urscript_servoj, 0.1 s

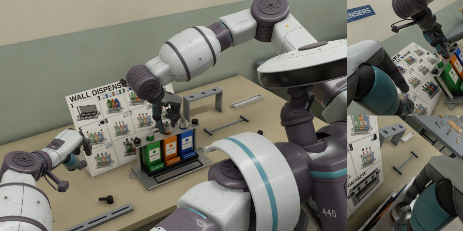R joints 151 1 -108 100 103 -106 163, 613 135 968, 2 0 -100, 32 -95 1, 17, tips 22 32 153, 23 83 155, 8 56 78. L joints 121 116 -87 125 154 -38 -69, 504 451 1014, 42 -41 -81, -58 57 -58, 4, tips 21 -41 153, 24 -76 155, 8 -54 93. Torso joints 315. Base. Camera -383 575 1671, 77 -36 -52, -43 -90 -2
servoj([2.6384, 0.0108, -1.8792, 1.7481, 1.7954, -1.8421, 2.8439]) # right
rq_move(218) # right
set_thumb([0.022, 0.032, 0.153]) # right
set_index([0.023, 0.083, 0.155]) # right
set_middle([0.008, 0.056, 0.078]) # right
servoj([2.1039, 2.0181, -1.5114, 2.1792, 2.6927, -0.6676, -1.2070]) # left
rq_move(246) # left
set_thumb([0.021, -0.041, 0.153]) # left
set_index([0.024, -0.076, 0.155]) # left
set_middle([0.008, -0.054, 0.093]) # left
set_torso([0.315])
set_base([0.000, 0.000, 0.0000])

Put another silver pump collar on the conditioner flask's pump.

servoj([2.6411, 0.0393, -1.8683, 1.8068, 1.7142, -1.8053, 2.7295]) # right
set_thumb([0.023, 0.032, 0.153]) # right
servoj([2.1027, 2.0186, -1.5089, 2.1817, 2.6909, -0.6662, -1.2044]) # left
set_index([0.023, -0.076, 0.155]) # left
set_base([0.000, 0.000, -0.0002])
